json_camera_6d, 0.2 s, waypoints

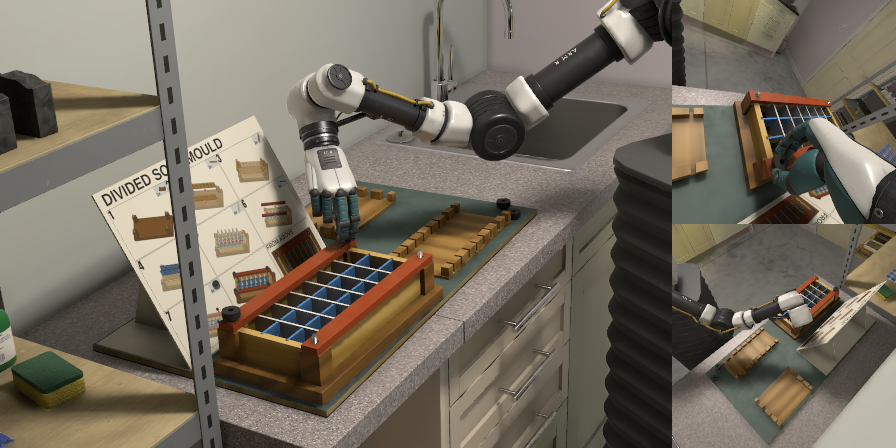R 12 9 1771, 6 92 39, 25 37 -90, 20, tips 15 29 125, 24 63 126, 6 65 126, -9 40 64, -21 39 57. Base. Camera 815, -6 -92 -39
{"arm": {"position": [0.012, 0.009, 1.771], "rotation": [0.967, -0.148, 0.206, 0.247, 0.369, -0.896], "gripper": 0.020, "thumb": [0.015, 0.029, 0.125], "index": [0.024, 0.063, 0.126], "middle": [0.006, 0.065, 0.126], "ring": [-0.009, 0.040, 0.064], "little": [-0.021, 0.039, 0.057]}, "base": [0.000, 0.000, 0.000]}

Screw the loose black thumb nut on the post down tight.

{"arm": {"position": [0.012, 0.009, 1.771], "rotation": [0.996, -0.026, -0.090, -0.072, 0.396, -0.915], "gripper": 0.005, "thumb": [0.015, 0.034, 0.124], "index": [0.024, 0.061, 0.125], "middle": [0.006, 0.062, 0.125], "ring": [-0.009, 0.040, 0.062], "little": [-0.021, 0.040, 0.055]}, "base": [0.000, 0.000, 0.000]}
